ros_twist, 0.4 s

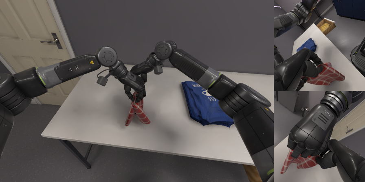R 533 -34 1063, 0 0 -100, 24 97 0, 3, tips 18 40 123, 21 58 125, 3 59 125, -13 54 122, -28 56 109. L 446 -14 1063, 0 0 -100, 21 98 0, 1, tips 15 -40 123, 20 -56 125, 4 -57 125, -12 -53 122, -27 -54 109. Base. Head -3 45. Camera 75 -4 1486, 71 -4 -71, -5 -100 0

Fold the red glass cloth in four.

right_twist: {linear: {x: -0.002, y: 0.003, z: 0.028}, angular: {x: 0.00, y: 0.00, z: 0.00}}
right_gripper: {position: 0.000}
right_thumb: {thumb_x: 0.000, thumb_y: 0.000, thumb_z: 0.000}
right_index: {index_x: 0.000, index_y: 0.000, index_z: 0.000}
right_middle: {middle_x: 0.000, middle_y: 0.000, middle_z: 0.000}
right_ring: {ring_x: 0.000, ring_y: 0.000, ring_z: 0.000}
right_little: {little_x: 0.000, little_y: 0.000, little_z: 0.000}
left_twist: {linear: {x: -0.002, y: 0.000, z: 0.027}, angular: {x: 0.00, y: 0.00, z: 0.00}}
left_gripper: {position: 0.000}
left_thumb: {thumb_x: 0.000, thumb_y: 0.000, thumb_z: 0.000}
left_index: {index_x: 0.000, index_y: 0.000, index_z: 0.000}
left_middle: {middle_x: 0.000, middle_y: 0.000, middle_z: 0.000}
left_ring: {ring_x: 0.000, ring_y: 0.000, ring_z: 0.000}
left_little: {little_x: 0.000, little_y: 0.000, little_z: 0.000}
cmd_vel: {linear: {x: 0.000, y: 0.000}, angular: {z: 0.000}}
head: {pan: 0.00, tilt: 0.00}
